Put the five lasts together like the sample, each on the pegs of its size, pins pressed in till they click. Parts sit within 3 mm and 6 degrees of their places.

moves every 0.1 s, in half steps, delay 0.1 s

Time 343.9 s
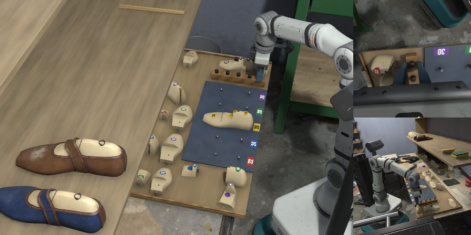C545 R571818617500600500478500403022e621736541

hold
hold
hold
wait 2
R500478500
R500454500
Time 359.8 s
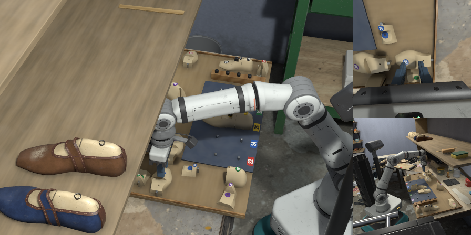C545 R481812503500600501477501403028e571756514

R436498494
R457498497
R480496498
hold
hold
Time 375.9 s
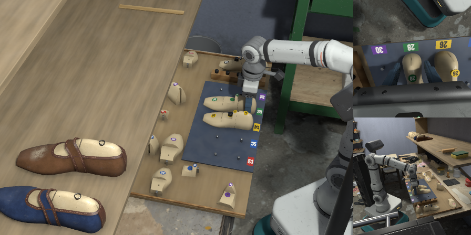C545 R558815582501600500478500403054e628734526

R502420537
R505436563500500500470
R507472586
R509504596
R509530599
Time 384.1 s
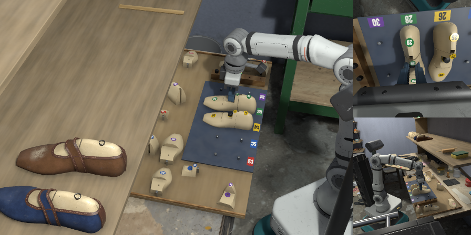C545 R543814585500600500478500403012e618736533

hold
hold
R500498500
R497480495500502500500
R489458485502506501500
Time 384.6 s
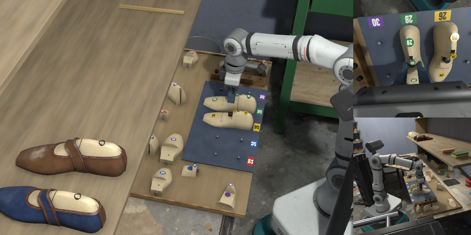C545 R543812585501600500477500403022e618736533

R471444464500516503500
R454444443500528503540
R442456430500542503540
R438470422499550504540
R438490419497556503532
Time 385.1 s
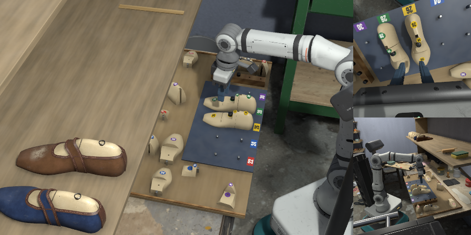C545 R531800570498600501450500413041e617735530

R441504416499562502500
R445518417497566500500
R449526418496566502500
R451534420496566502500
R452538421499566502500
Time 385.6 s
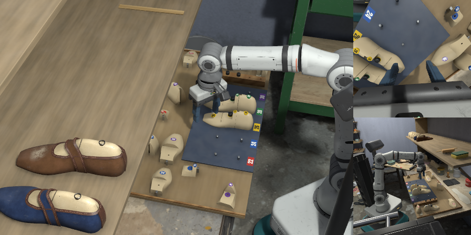C545 R517805549497600501411498455064e609737528

R451542422497564500500
R448540423497562500500
R438536425497558500500
R430528431497552500500
R427514447498542499500
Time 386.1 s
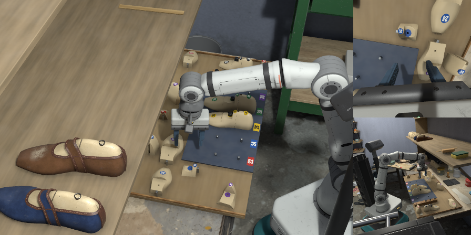C545 R502814529498600501400498507064e595741524

R430500465498530496500
R443492480498518499500
R461492493498510499500
R481492497
hold
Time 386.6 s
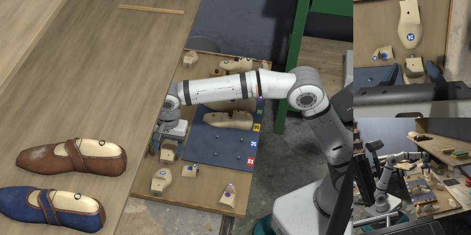C545 R489814524501600501403501523064e582748523

R500498500
hold
hold
hold
R500528500
R500554500
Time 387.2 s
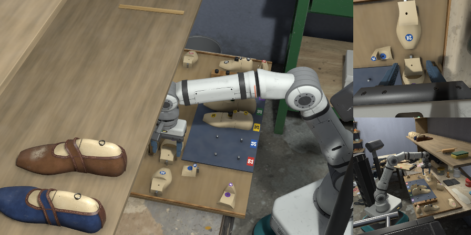C545 R489815524500600500403500523064e582748523

R500556500
R502534501
R500518500
R500510500
hold
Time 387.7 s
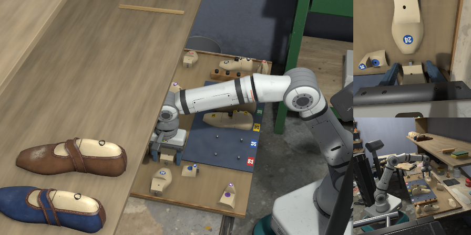C545 R489824524500600500403500523064e580749523

hold
R500500500500500500460
R500500500500500500460
R500500500500500500460
R500500500500500500460
R500500500500500500460
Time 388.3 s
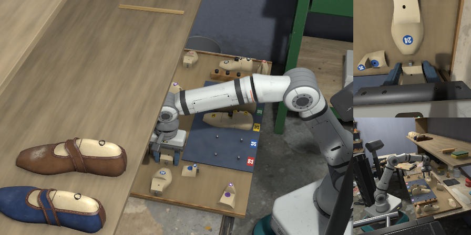C545 R489825524500600500403500523048e580749523

R500500500500500500490
R500500500500500500490
R500500500500500500490
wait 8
R508482509500498500500
R517464523500494500500
R539456550500484500500
R556462573500474500500
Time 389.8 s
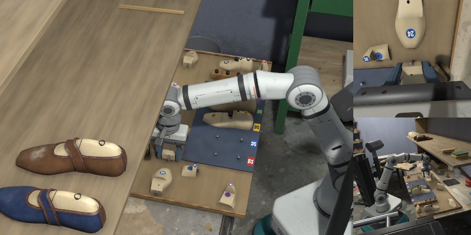C545 R493819529500600500401500517048e585746525

R568470586500464500500
R568478586501454498500
R568482586501448498500
R568482586503444500500
R568482586503440500500
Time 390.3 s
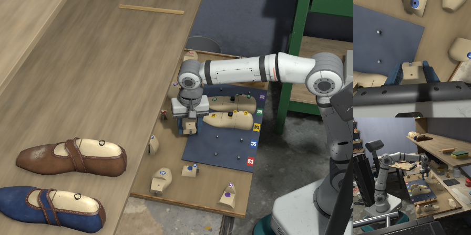C545 R510813551500600500403500476048e600740530

R568484584501438498500
R566484582501438498500
R565484584501438498500
R565484584501438498500
R566484585500440500500
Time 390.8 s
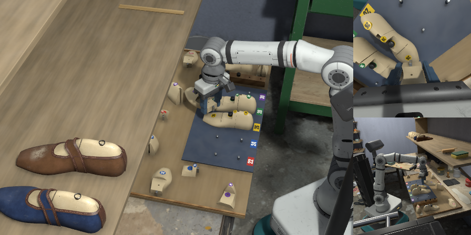C545 R528809573501600500431501428048e610737533

R568482586502442501500
R568484586503446500500
R568494586501452498500
R566508585501460498500
R553534570501472498500
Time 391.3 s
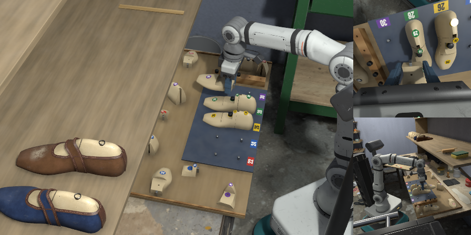C545 R546807596501600500470500405048e616736536

R537554549503482500500
R519556524
R508540509
R500520500
R500506500
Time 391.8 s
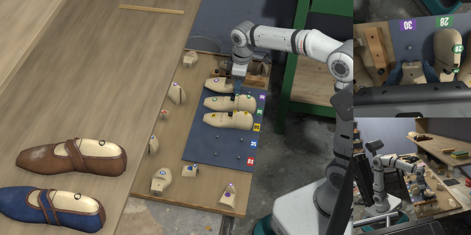C545 R551819603501600501477502403048e615737539

hold
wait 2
R500502500
R498508499
R498512499
R500510500
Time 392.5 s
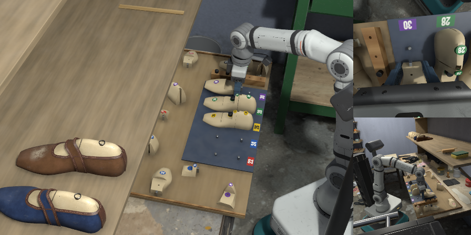C545 R551820603501600501477502403048e615737540

R500506500
hold
hold
hold
R500504500
R500508500499500502500
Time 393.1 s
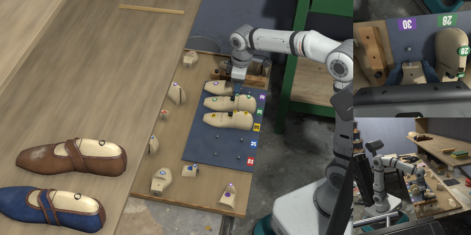C545 R551822603501600501477502403048e615737540

R500508500
R500506500499500502510
hold
R500502500500500500500
hold
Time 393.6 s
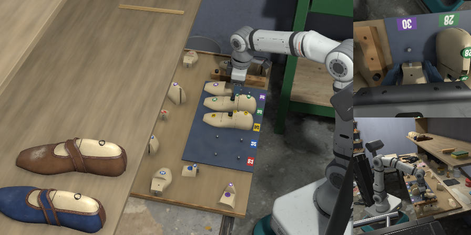C545 R551823603500600501477501403058e615737540

R500496500
R500476500
R500452497
R499424486500494500500
R497412470500486500500
